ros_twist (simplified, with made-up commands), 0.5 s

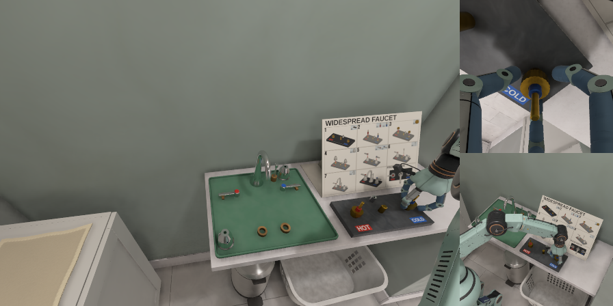R 361 -493 50, 0 0 -100, 22 -98 0, 43, tips 0 -30 146, 26 15 146, -25 15 146. Base. Camera 59 197 604, 77 -12 -63, -16 -99 0

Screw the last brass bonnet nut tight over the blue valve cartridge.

twist: {linear: {x: 0.000, y: 0.002, z: 0.000}, angular: {x: 0.00, y: 0.00, z: 2.01}}
gripper: {position: 0.044}
thumb: {thumb_x: 0.000, thumb_y: 0.000, thumb_z: 0.000}
index: {index_x: 0.000, index_y: 0.000, index_z: 0.000}
middle: {middle_x: 0.000, middle_y: 0.000, middle_z: 0.000}
cmd_vel: {linear: {x: 0.000, y: 0.000}, angular: {z: 0.000}}
